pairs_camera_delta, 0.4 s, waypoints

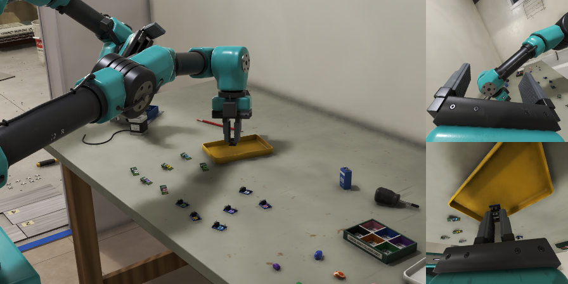R 49 -14 1644, 1 98 18, 98 2 -18, 14. L -165 -252 1653, 60 -13 -79, -39 81 -43, 94. Camera 660, -4 -93 -38

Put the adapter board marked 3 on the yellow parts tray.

R: position x=+1 y=+21 z=+9 grip=-14 | L: position x=+0 y=+0 z=+0 rotation rx=-0.1 ry=+0.0 rz=-0.1
